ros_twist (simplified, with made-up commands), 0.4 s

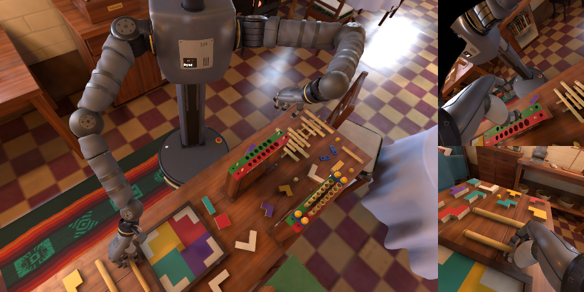R 714 -332 774, 37 20 -91, 47 -88 0, 4, tips 16 32 124, 16 58 125, 6 44 71, -10 41 63, -21 39 57. L 380 281 1122, 6 3 -100, 87 48 7, 34, tips 15 -22 124, 24 -71 125, 6 -71 125, -10 -40 66, -21 -39 59. Base. Camera 849 -106 1730, -51 17 -84, 20 98 8

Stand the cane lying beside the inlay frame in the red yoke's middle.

right_twist: {linear: {x: -0.007, y: 0.014, z: 0.069}, angular: {x: 0.01, y: 0.05, z: -0.02}}
right_gripper: {position: 0.000}
right_thumb: {thumb_x: 0.001, thumb_y: -0.014, thumb_z: 0.004}
right_index: {index_x: 0.000, index_y: 0.013, index_z: 0.004}
right_middle: {middle_x: 0.000, middle_y: 0.001, middle_z: -0.009}
right_ring: {ring_x: 0.000, ring_y: 0.000, ring_z: -0.009}
right_little: {little_x: -0.001, little_y: 0.001, little_z: -0.008}
left_twist: {linear: {x: 0.000, y: 0.000, z: 0.000}, angular: {x: 0.00, y: 0.00, z: 0.00}}
left_gripper: {position: 0.034}
left_thumb: {thumb_x: 0.000, thumb_y: 0.000, thumb_z: 0.000}
left_index: {index_x: 0.000, index_y: 0.000, index_z: 0.000}
left_middle: {middle_x: 0.000, middle_y: 0.000, middle_z: 0.000}
left_ring: {ring_x: 0.000, ring_y: 0.000, ring_z: 0.000}
left_little: {little_x: 0.000, little_y: 0.000, little_z: 0.000}
cmd_vel: {linear: {x: 0.000, y: 0.000}, angular: {z: 0.000}}
